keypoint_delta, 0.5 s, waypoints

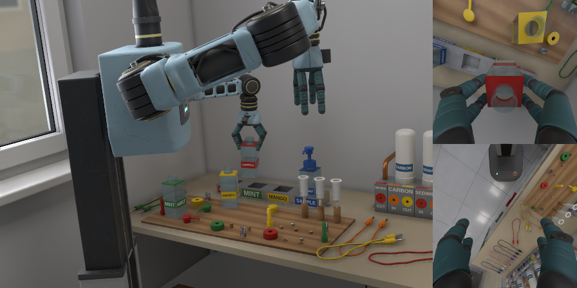R 197 225 1245, 0 100 0, 2 0 100, 112, tips 19 -66 131, 19 66 131, -19 66 131, -19 -66 131. L 79 474 1887, -5 100 8, -96 -7 26, 50, tips 19 32 130, 19 -34 131, -19 -34 131, -19 33 131. Base. Camera 1482, -2 24 97, 100 8 0

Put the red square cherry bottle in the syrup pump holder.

R500500500500500500500500500 L431525575530498530484500503t500485497i500525494m500525494r500477494 B500500500
